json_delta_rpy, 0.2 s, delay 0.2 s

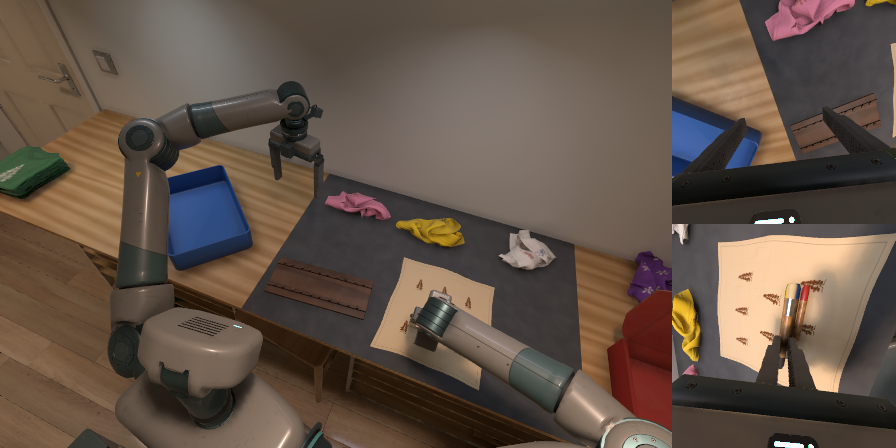R 524 -240 949, 47 7 -88, -87 -13 -47, 13. L 619 241 1127, 0 0 -100, 0 -100 0, 128. Base. Camera -1 -242 1820, 59 33 -74, 52 -85 3

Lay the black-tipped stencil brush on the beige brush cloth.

{"right": {"position": {"x": 0.6, "y": -1.0, "z": -4.1}, "grip": 0.08}}
